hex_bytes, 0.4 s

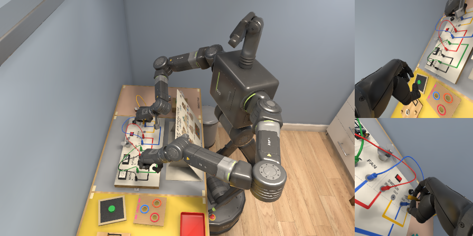R -160 1027 998, -3 92 40, -100 -5 3, 2, tips 18 34 106, 19 57 108, 6 45 65, -10 42 57, -22 41 52. L -84 868 571, -15 98 -14, 86 6 -50, 9, tips 18 -30 106, 18 -64 108, 6 -44 74, -10 -40 66, -21 -39 59. Base. Camera 1118, 2 70 71, 100 -4 0

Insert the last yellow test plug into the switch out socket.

8937D5917792760743FFF8008008008008008008008008008008008008008008008028037FE800800800E71800800800800800800800800800800800800800800800800800800
